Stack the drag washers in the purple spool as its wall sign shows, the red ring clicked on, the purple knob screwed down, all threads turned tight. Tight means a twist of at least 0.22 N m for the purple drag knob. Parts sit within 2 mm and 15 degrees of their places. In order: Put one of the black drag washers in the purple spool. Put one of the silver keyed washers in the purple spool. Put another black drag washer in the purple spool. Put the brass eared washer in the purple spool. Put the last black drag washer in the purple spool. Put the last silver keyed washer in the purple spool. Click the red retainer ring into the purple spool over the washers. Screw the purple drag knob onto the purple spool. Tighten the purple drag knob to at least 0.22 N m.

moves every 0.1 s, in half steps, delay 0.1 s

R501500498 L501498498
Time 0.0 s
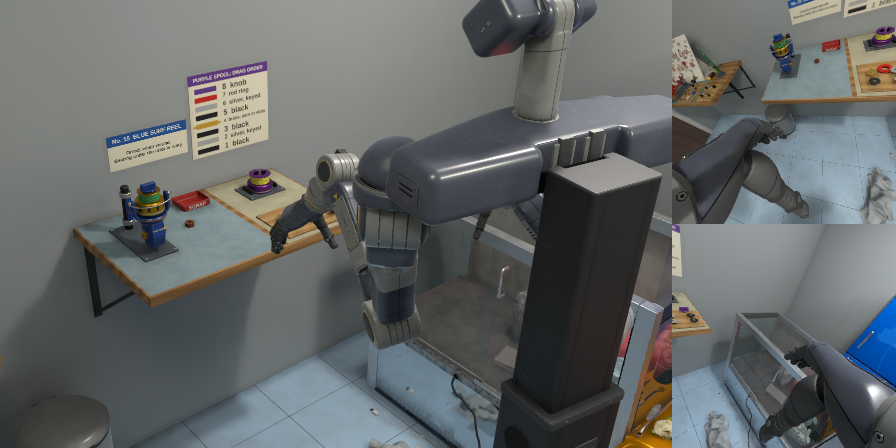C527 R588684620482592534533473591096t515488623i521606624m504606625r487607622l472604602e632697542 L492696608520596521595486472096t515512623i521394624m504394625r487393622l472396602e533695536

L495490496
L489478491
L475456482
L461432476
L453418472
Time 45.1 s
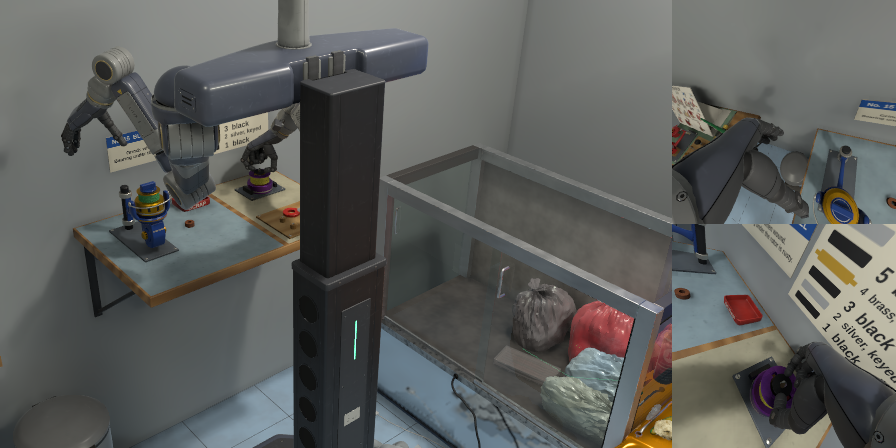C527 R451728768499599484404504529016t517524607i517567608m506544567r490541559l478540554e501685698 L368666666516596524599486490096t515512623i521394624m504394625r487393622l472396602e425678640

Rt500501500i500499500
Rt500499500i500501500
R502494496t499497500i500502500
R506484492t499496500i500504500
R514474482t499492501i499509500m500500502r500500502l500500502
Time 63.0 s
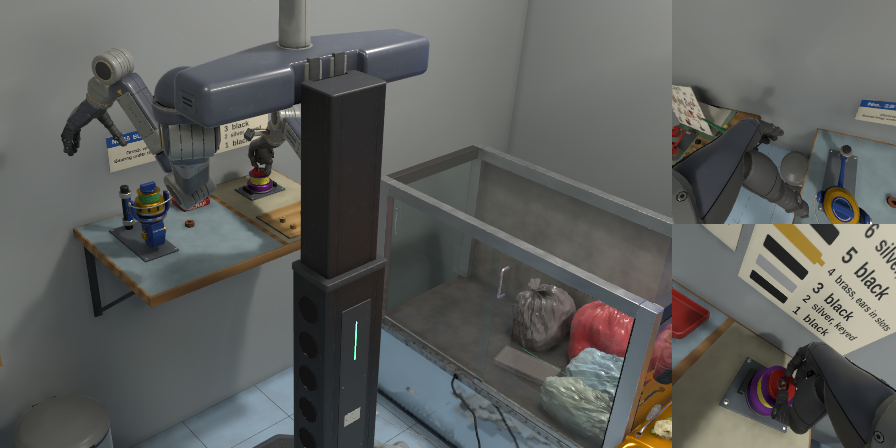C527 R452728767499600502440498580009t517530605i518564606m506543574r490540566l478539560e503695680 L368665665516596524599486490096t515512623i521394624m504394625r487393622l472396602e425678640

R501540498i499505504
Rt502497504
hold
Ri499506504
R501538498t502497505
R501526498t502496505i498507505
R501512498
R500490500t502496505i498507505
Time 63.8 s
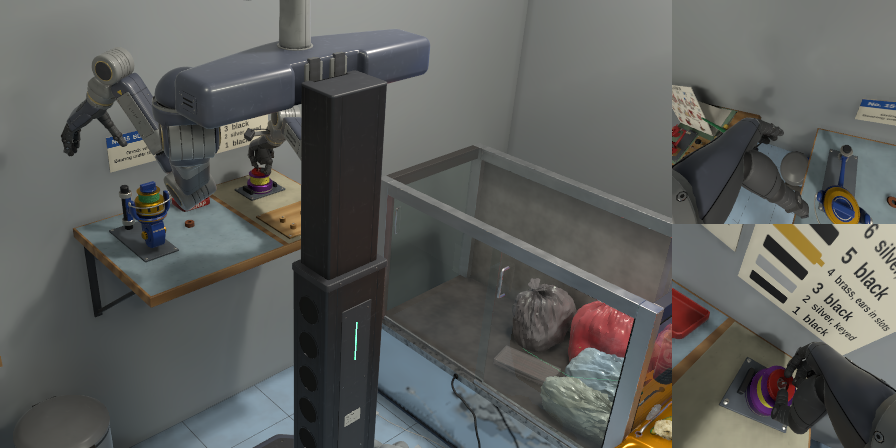C527 R452727767499600502440498580009t517530605i518564607m506543574r490540566l478539560e503695681 L368665665516596524599486490096t515512623i521394624m504394625r487393622l472396602e425678640

R501472498t502496504i498507504
R502466496t501498501
R502472495500500500500t499502497i501497497
R502484495i501495496
R501494498i501495497
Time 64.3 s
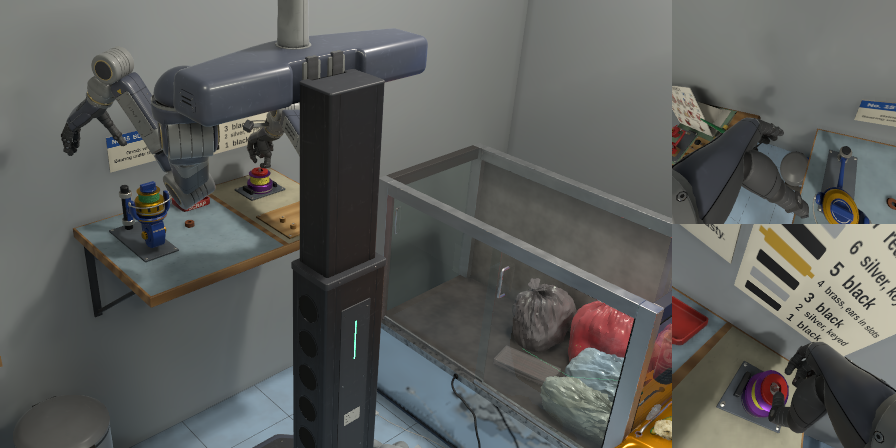C527 R452722768500600500440500580016t519526609i516571611m506543574r490540566l478539560e502694682 L368665666516596524599486490096t515512623i521394624m504394625r487393622l472396602e425678640

hold
hold
hold
Rt500498504i500503506m500500504
Rt500487513i499515515m499503520
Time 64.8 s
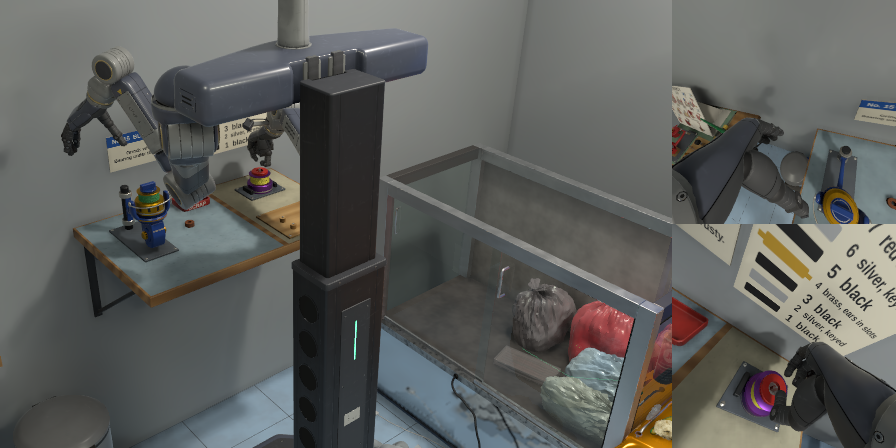C527 R452721768500600500440500580012t518528607i517566608m506543574r490540566l478539560e502694682 L368666666516596524599486490096t515512623i521394624m504394625r487393622l472396602e425678640

Rt500473517i500531516m498523542
Rt498466511i506533508m499555544
Rt500477503i506518501m501552527
Rt498488499i505505500m502533507
Rt498494499i502503500m501516500
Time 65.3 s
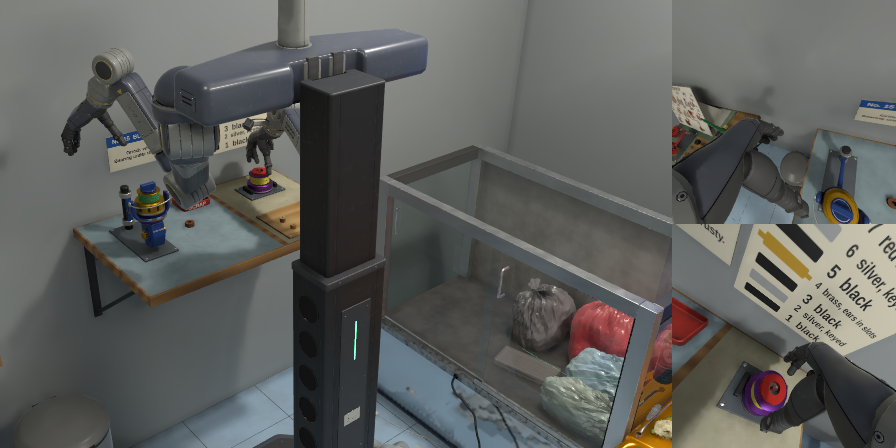C527 R452721768500600500440500580087t517494625i521602625m505590626r490540566l478539560e502694682 L368665666516596524599486490096t515512623i521394624m504394625r487393622l472396602e425678640

Ri501503499
Ri501502499
hold
hold
R513496491t500511502i500497500m500495500
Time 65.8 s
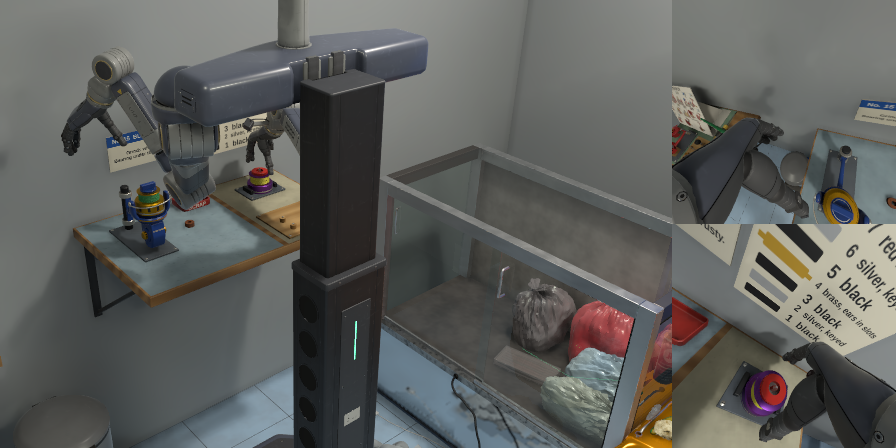C527 R452721768500600500440500580096t515488623i523602626m506606626r490540566l478539560e502694682 L368665666516596524599486490096t515512623i521394624m504394625r487393622l472396602e425678640

R528494482t500518502i500491500m500489500
R540494474500498500500t500516501m500489500
R548492471t500511500i500495499m500489500
R553494471t500511500i500493499m500489500
R551498470t500514500i500491500m500488500
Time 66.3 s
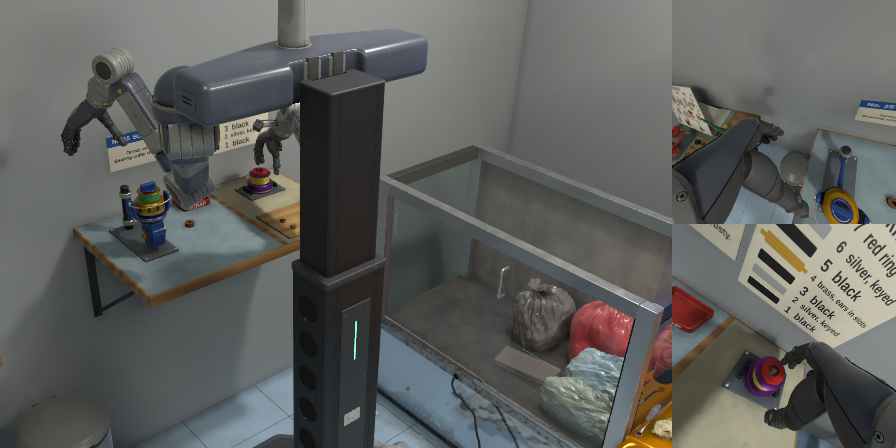C527 R460720763500600500440500580071t515506625i523592626m506593626r490540566l478539560e506697677 L368665666516596524599486490096t515512623i521394624m504394625r487393622l472396602e425678640

R552500468500498500500t500512500i500491500m500488500
R552502468t500503500i500489500m500488500
R551504470t500502500i500490500m500494500
R551506470498498499500t500502500i500495500m500495500
R551510470t500500499i500499499m500498499
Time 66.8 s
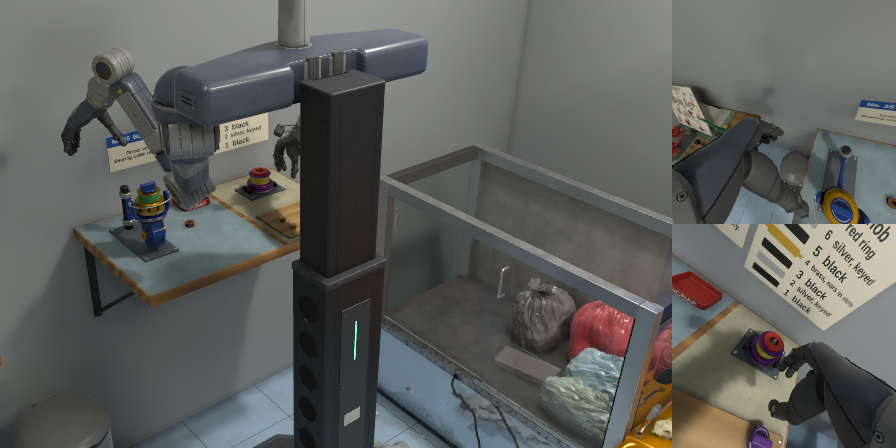C527 R474720755499600500439499579042t515519625i523576626m506575626r490540566l478539560e512699668 L368665666516596524599486490096t515512623i521394624m504394625r487393622l472396602e425678640

R548514471t500506499i500496499m500495499r500500499l501500499
R545522474501498498500t500502500i500497500m500498500r500500499
R537528477t500507499i500495499m500497499r500500498l500500498
R524526485t500498500i501500500m500501500r500500501l500499500
R510520493r500500501l500500501
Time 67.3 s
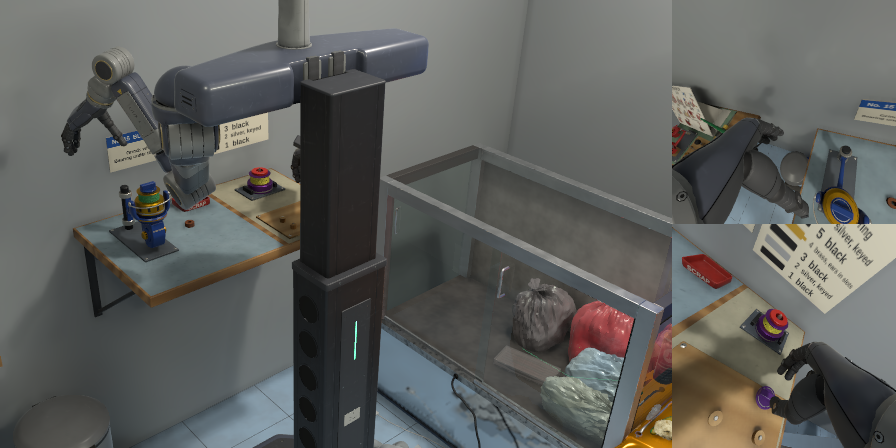C527 R487726748500600500438500578032t515524624i523571625m506571625r490540565l479539559e515701658 L368665666516596524599486490096t515512623i521394624m504394625r487393622l472396602e425678640

R503510497i500502501l500500501
R501502498
hold
hold
hold
R499510497t500505500i500494499m500496500
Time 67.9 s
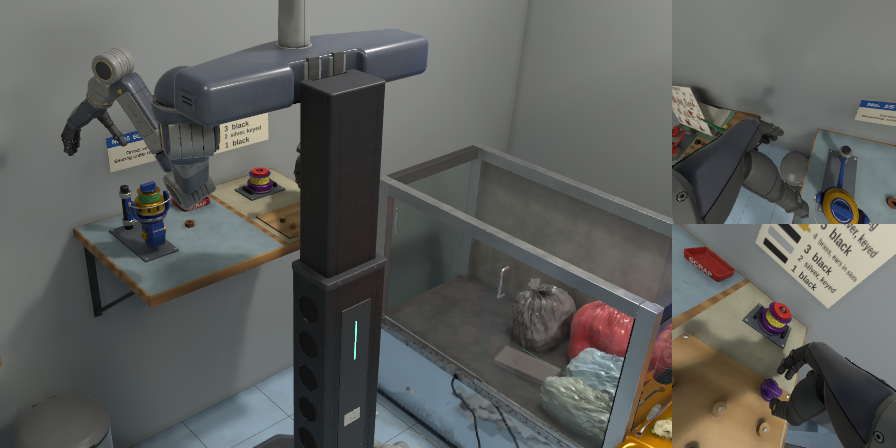C527 R488729747500600500438500578036t515521624i524572626m506572625r490540566l479539560e516701656 L368666666516596524599486490096t515512623i521394624m504394625r487393622l472396602e425678640

R497522497
R497522497i500495500m500496500
R500516496t500503500i500497500m500496500
R501508498t500503500i500497500m500496500
R501502498t500503500i500496500m500496500
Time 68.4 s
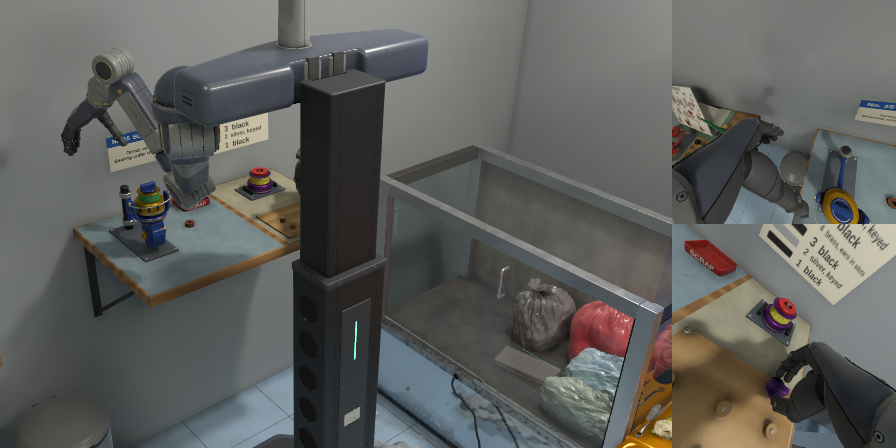C527 R488733747500600500438500578024t515527624i524565625m506566625r490540566l479539560e516701654 L368666666516596524599486490096t515512623i521394624m504394625r487393622l472396602e425678640

Rt500503500i500496500m500496500
Rt500503500i500496500m500496500
Rt500503500i500496500m500496500
Rt500504500i500496500m500496500
Ri500496500m500496500
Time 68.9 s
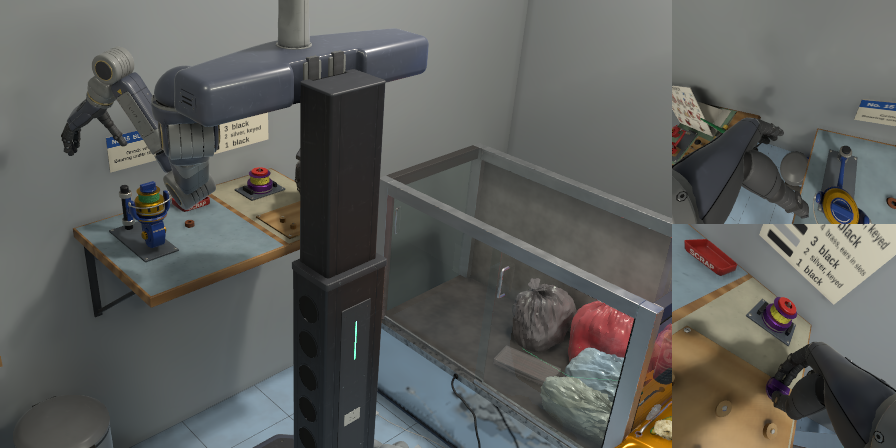C527 R488734747500600500438500578013t515531624i524559625m506560625r490540566l479539560e516701654 L368666666516596524599486490096t515512623i521394624m504394625r487393622l472396602e425678640

Rt500504500i500495500m500495500
Rt499500500i500499500m501500500
R501496498t500508498i499497499m500498499r500500499l500500499
R499488497t501517494i498494497m500494496r500500497l501500497
R498476499499498502500t503522492i498491496m499490495
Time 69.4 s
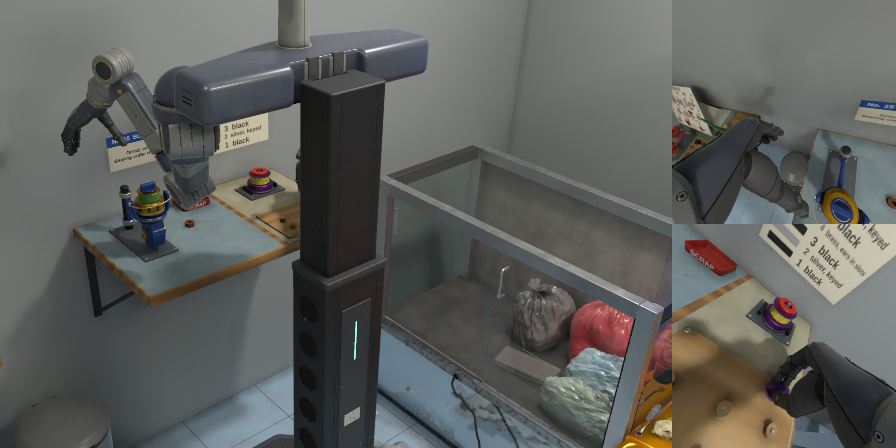C527 R488733747500600500438500578008t515534624i523557625m506558625r490540565l479539559e516701654 L368666666516596524599486490096t515512623i521394624m504394625r487393622l472396602e425678640

R493456501501486503500t503519493r500500497l501501497
R489442506502474501500t502520493i498489496m499490495r500500497
R480442511501468498500r500500497l500500498
R472450514500464500500r500500497l500500498
R467460516500464500500
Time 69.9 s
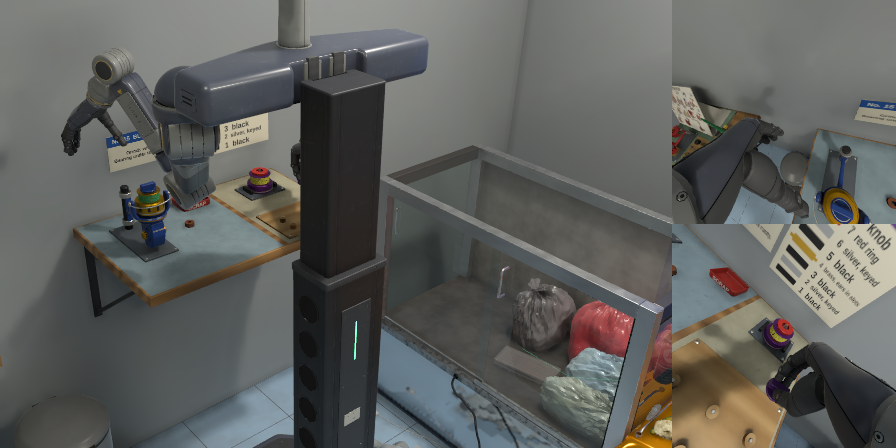C527 R484720749500600501423499564006t515535624i523557625m506557625r490540561l479540555e514700663 L368665666516596524599486490096t515512623i521394624m504394625r487393622l472396602e425678640

R463468519498464499500r500501497l500501498
R461474520500464500500
R458478521500464500500
R456484520500464500500r499501499l500501498
R455488522500464500500
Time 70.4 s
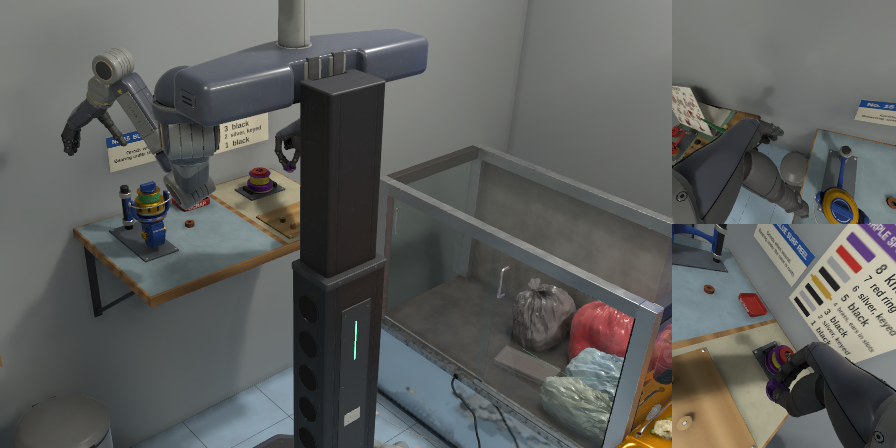C527 R473713755500600500406500533006t515535624i523557625m506557625r490541557l479541552e509696681 L368665666516596524599486490096t515512623i521394624m504394625r487393622l472396602e425678640

R455490522500464500500
R453492523501464503500m500491496r500501499
R452496524501466503500
R450500524500466500500
R450506524500466500500
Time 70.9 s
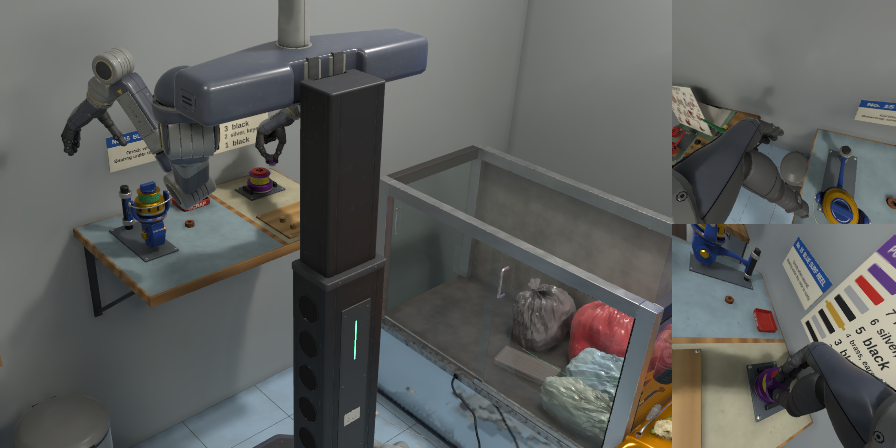C527 R459712762500600500400500499006t515535624i523557625m507557625r490542556l478542551e505688696 L368666666516596524599486490096t515512623i521394624m504394625r487393622l472396602e425678640

R455510522502472501500
R469510515502484501500
R485510504502494501500
R496506498
R501500498
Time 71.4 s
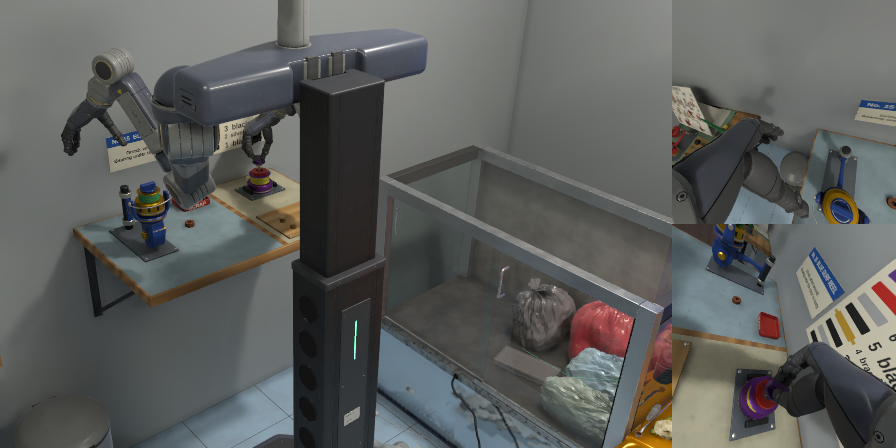C527 R450715767500600500402500481006t515535624i523557625m507557625r490542556l478542551e500680705 L368666666516596524599486490096t515512623i521394624m504394625r487393622l472396602e425678640

R501498498
hold
hold
R503506499499500502500
R504514500500500504500
R503518497
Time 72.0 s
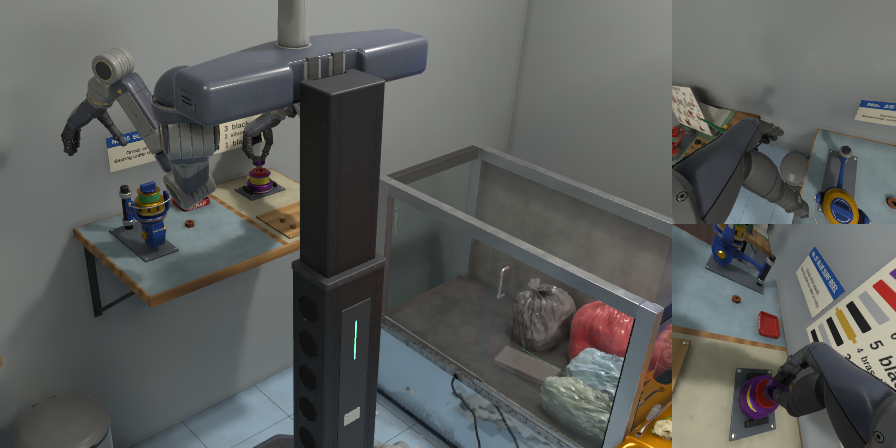C527 R451716767499600500402499481006t515535624i523557625m507557625r490542556l478542551e500680705 L368666666516596524599486490096t515512623i521394624m504394625r487393622l472396602e425678640

R503520497
R501514498
R501508498500504500500
R501502498500522500500
R501500498500546500500
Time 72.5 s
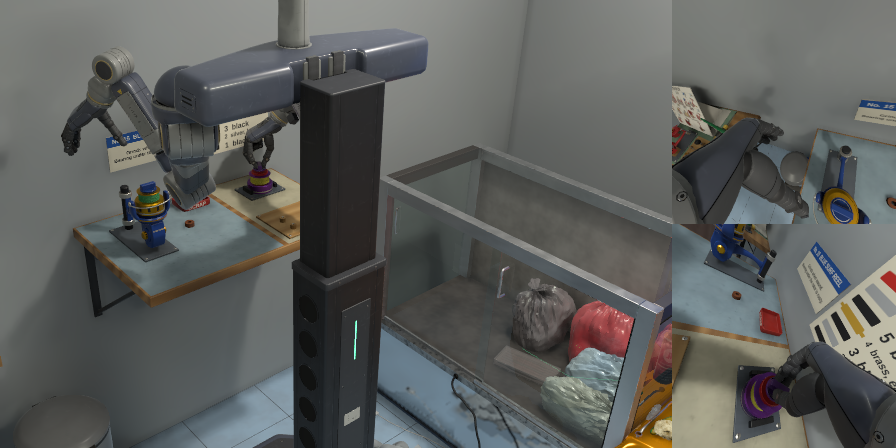C527 R451720767497600500401498485006t515535624i523556625m507557625r490542556l478542551e501681704 L368665666516596524599486490096t515512623i521394624m504394625r487393622l472396602e425678640

R500502500500570500500
R500502500500588500500i499491496m499490495r500501500
R501500498500596500500
R500500500500592500500
R500500500500568500500
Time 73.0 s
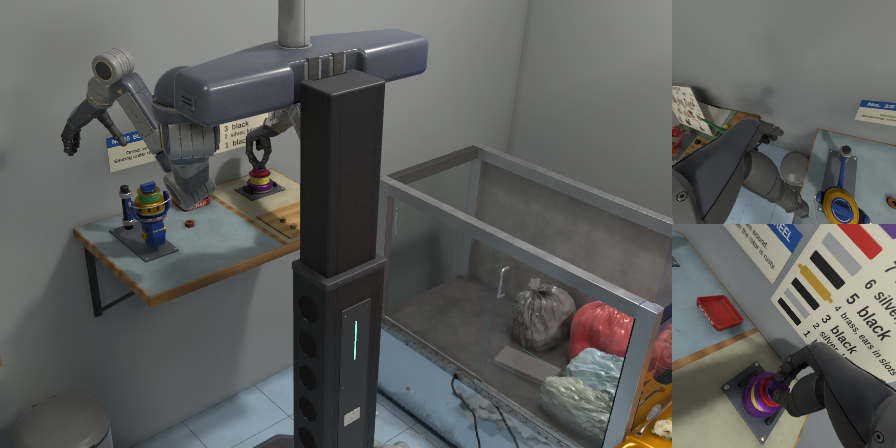C527 R451720767498600501417498555006t515535624i524556625m507557625r490543556l478542551e502692688 L368666666516596524599486490096t515512623i521394624m504394625r487393622l472396602e425678640

R501500498502540501500
R501500498502518501500
Rt504520492i498492497m499489495
hold
hold
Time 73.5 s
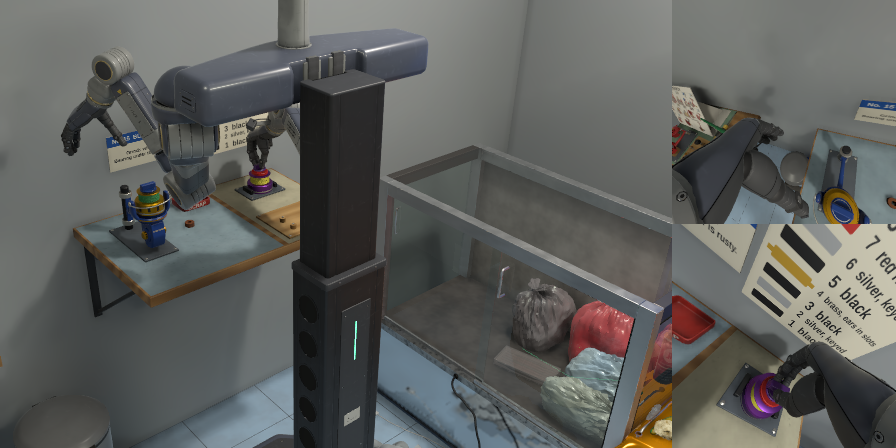C527 R451720767498600502434497575006t515535624i523556625m507557625r490543556l478542551e502694682 L368666666516596524599486490096t515512623i521394624m504394625r487393622l472396602e425678640

Rt502510497i500496499m499495498
R501498498t499500500i500499500m499500500
Rt499498500i500501500m500501500
Rt500497500i500502500m500503500
R499498502498502499500t500497500i500504500m501504500
R496498505496500498500t500493500i500509500m500509500r500499502l500499501
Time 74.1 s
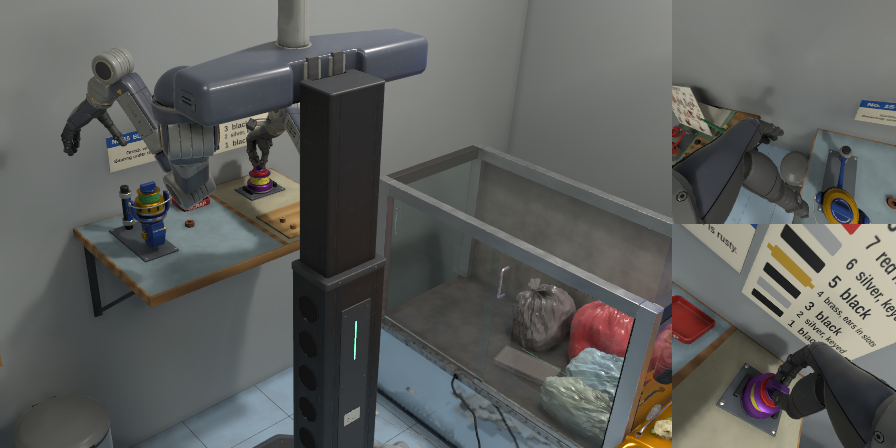C527 R451720767498600502434497575012t515532624i524558625m507559625r490543556l478542551e502694682 L368666666516596524599486490096t515512623i521394624m504394625r487393622l472396602e425678640

R493498506497500497500t500489500i500513500m500512500r500500504l500498505
R494498504499500497500t500490500r500499504l501498505
R485498493500496500500t500496500l501498504
R475496487500492500500i500502500r500497504l500500504
R469496495500490500500r500498504
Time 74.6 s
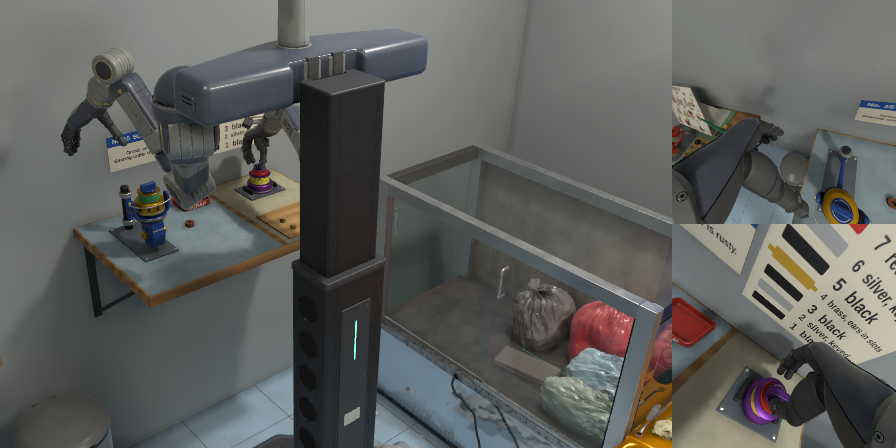C527 R448720768500600500433500574036t515521624i524571625m507572625r490542561l479539556e500693684 L368666666516596524599486490096t515512623i521394624m504394625r487393622l472396602e425678640

R470498508500490500500m499500500
R476498520500490500500t501503500r500500502l501500501
R483498528500490500500t502505500r500500502
R499498530502492501500t501507499
R514498528502492501500t499507499
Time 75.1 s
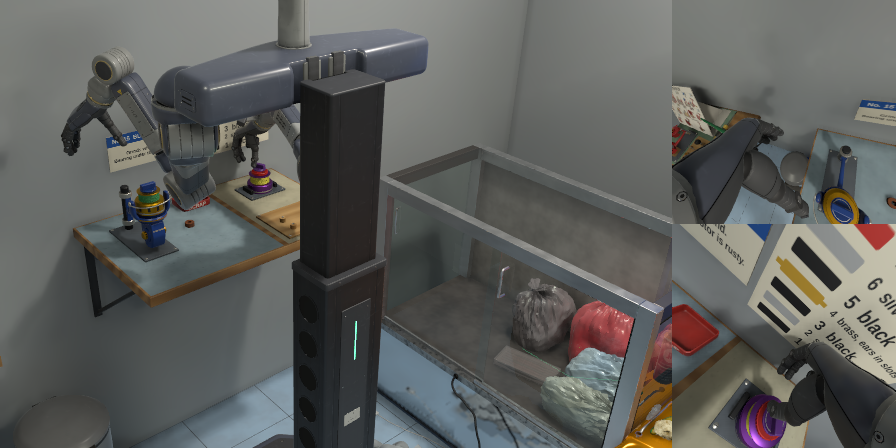C527 R442720772501600499426501567039t517518625i524572625m506572625r490540566l479539559e497689690 L368666666516596524599486490096t515512623i521394624m504394625r487393622l472396602e425678640

R526498520502490501500
R535498509500490500500t496502500
R537500495500490500500
R534502482500490500500t495497500
R524502471500490500500t496495501
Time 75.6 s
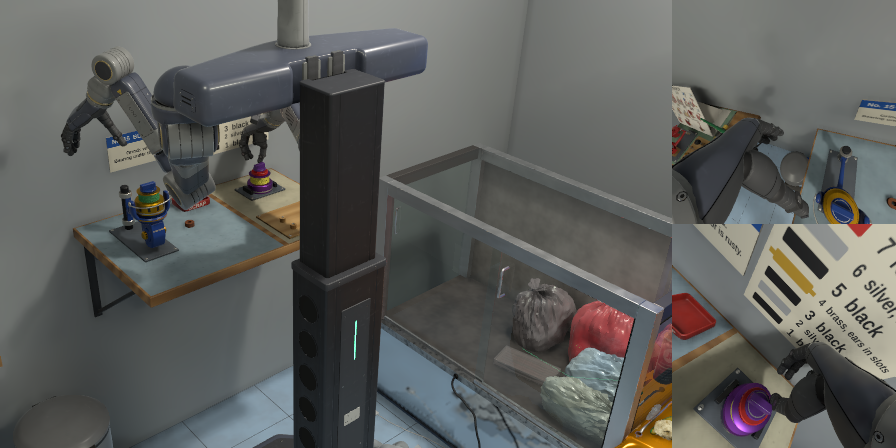C527 R448719775500600500420500560029t516528624i524572625m506572625r490540566l479539559e498688693 L368666666516596524599486490096t515512623i521394624m504394625r487393622l472396602e425678640

R514502465500492500500t498493501
R499500462500492500500t500492501
R485500465498490499500t502493501
R473498472498490499500t503494501
R466498483500490500500t504497501 L499500497
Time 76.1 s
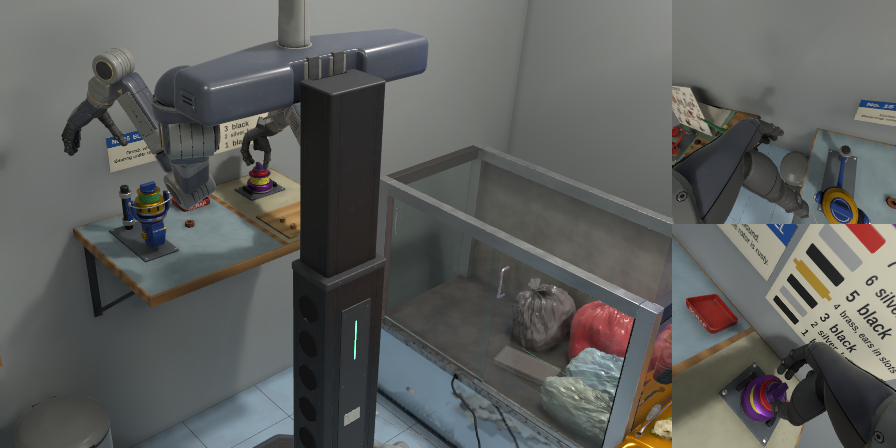C527 R449720767500600500415500553037t510520624i524572625m506572625r490540566l479539559e501691688 L368665666516596524599486490096t515512623i521394624m504394625r487393622l472396602e425678640

R464498497500490500500t506500500
R467498509499492502500t506503500
R478498521501492503500t505505499
R490498528502490501500t502508499
R502498529502490501500t500509499
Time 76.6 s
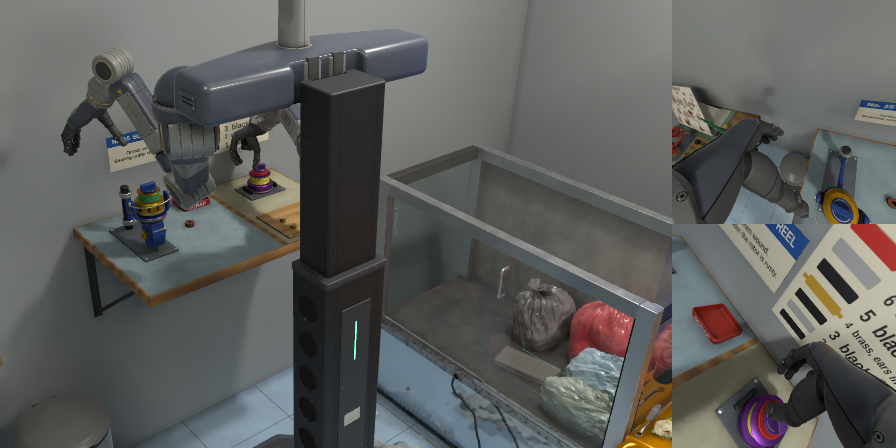C527 R441720769500600500411500545042t518515625i524572625m506572625r490540566l479539559e498689692 L368666666516596524599486490096t515512623i521394624m504394625r487393622l472396602e425678640

R514498528502492501500t497508499
R528498521500492500500t496505499
R535498509500490500500t494502500
R537500495500490500500t494499501
R534502482500490500500t495496501
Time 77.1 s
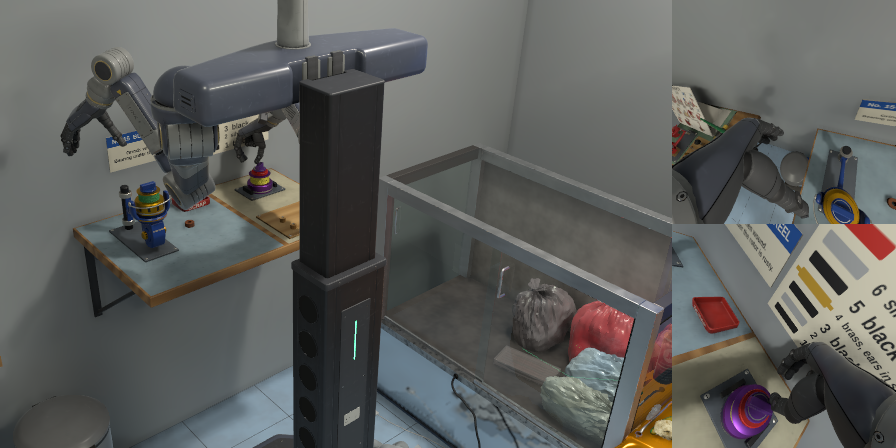C527 R445720774500600500407500537029t517528623i524572625m506572625r490540566l479539559e498685698 L368666666516596524599486490096t515512623i521394624m504394625r487393622l472396602e425678640

R527502470500490500500t496493501
R515500463500490500500t498491501
R499500462500492500500t501491501
R485500465500492500500t503493501
R473498472500490500500t505496501
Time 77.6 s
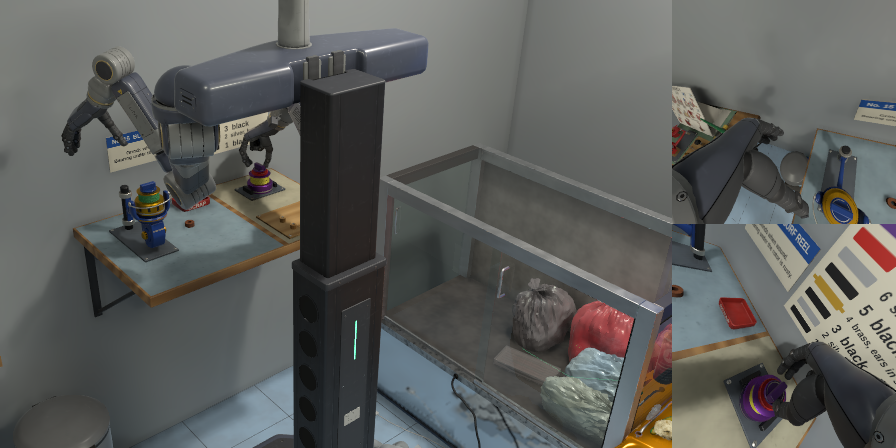C527 R449720767500600500404499528037t510520624i524572625m506572625r490540566l479539559e501689693 L368666666516596524599486490096t515512623i521394624m504394625r487393622l472396602e425678640

R466498483500490500500t506499501
R466498498500490500500t506502500
R469498510500490500500t505505500
R479498523500492500500t503507499
R490498528500492500500t501509499
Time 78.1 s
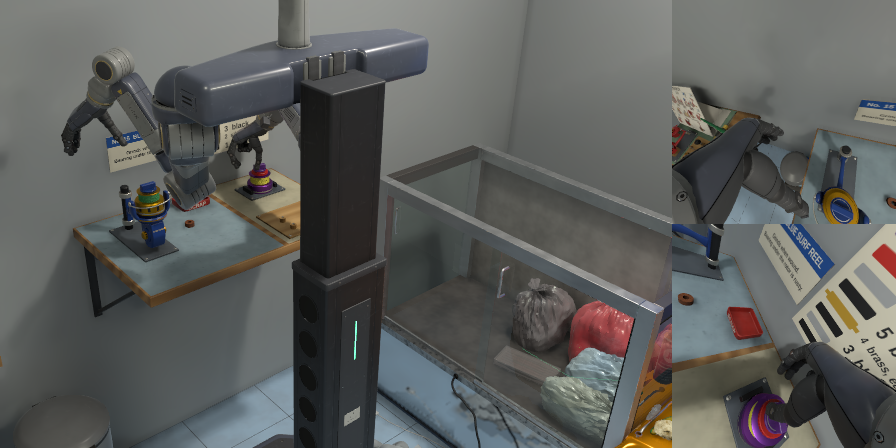C527 R441720766500600500402500519043t518514625i524572625m506572625r490540566l479539559e499687695 L368666666516596524599486490096t515512623i521394624m504394625r487393622l472396602e425678640

R504498530502490501500t498509499
R518498528502490501500t496506499
R529498518500492500500t494503500
R538500508500492500500t494499500
R537500495502490501500t495496501
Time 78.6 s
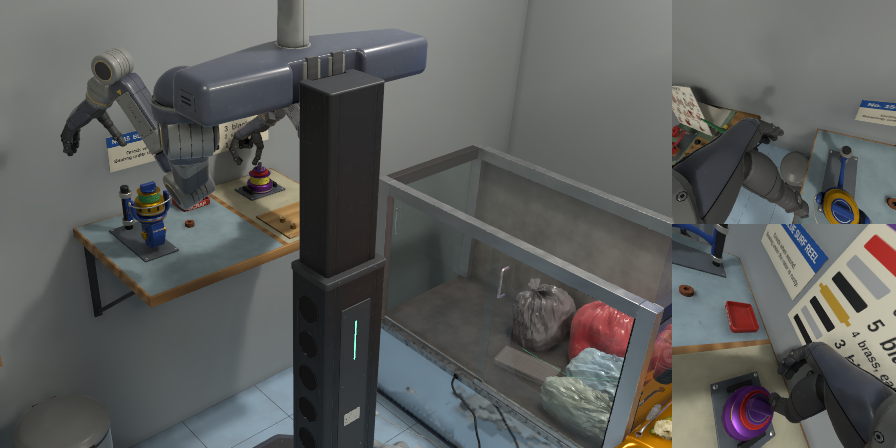C527 R443720772500600499401500510029t518528623i524572625m506572625r490540566l479539559e498681703 L368666666516596524599486490096t515512623i521394624m504394625r487393622l472396602e425678640

R535500481500490500500t496494501
R525500469500490500500t498492501
R513500462500490500500t500492501
R498500462500490500500t502492501
R485500465500492500500t504495501
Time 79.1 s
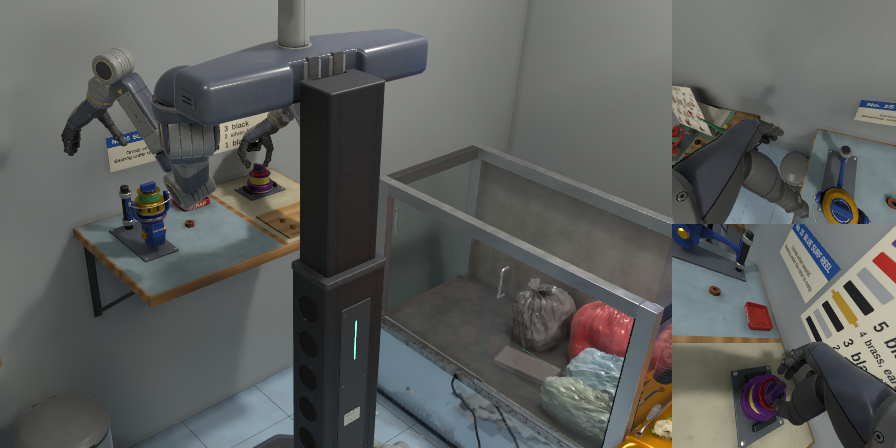C527 R449720766500600500400500501036t510521624i524572625m506572625r490540566l479539559e501685700 L368666666516596524599486490096t515512623i521394624m504394625r487393622l472396602e425678640

R474500475498492499500t506498501
R466498487500490500500t506501500
R465496500500490500500t506504500
R471498511500492500500t504507499
R479498521502492501500t501509499
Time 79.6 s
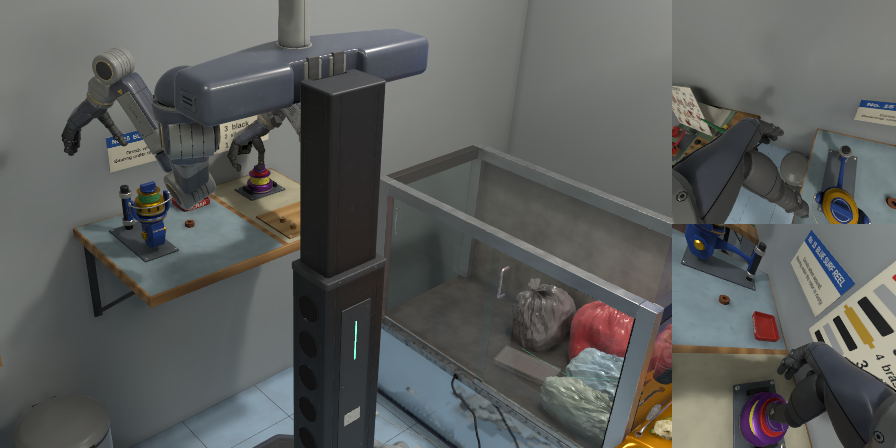C527 R442721763500600499400500492044t518513625i524572625m506572625r490540566l479539559e499684700 L368666666516596524599486490096t515512623i521394624m504394625r487393622l472396602e425678640

R491496529502490501500t498510499
R506496531502490501500t496508499
R520498529502490501500t494504500
R530500520500490500500t494500500
R538500508500492500500t494497500
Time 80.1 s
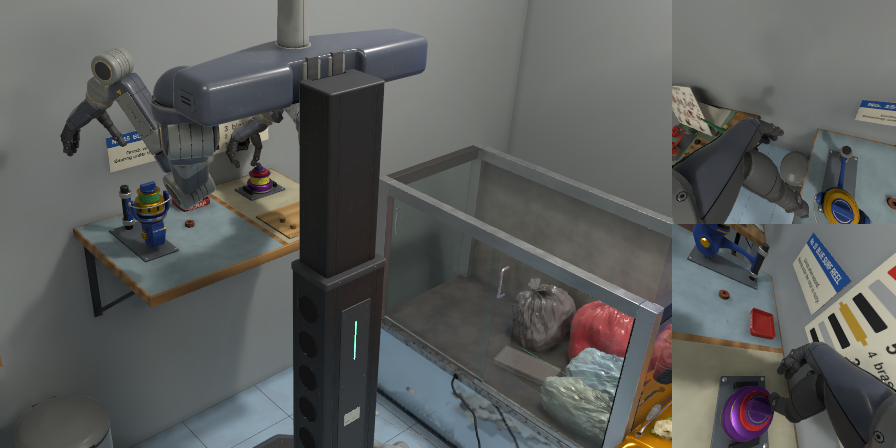C527 R442721770500600500402500482029t518528623i524572625m506572625r490540566l479539559e496676707 L368666666516596524599486490096t515512623i521394624m504394625r487393622l472396602e425678640

R538500493500492500500t496494501
R534500478500490500500t498492501
R523498469500490500500t500491501
R510498463500490500500t502492501
R494498464500490500500t504495501
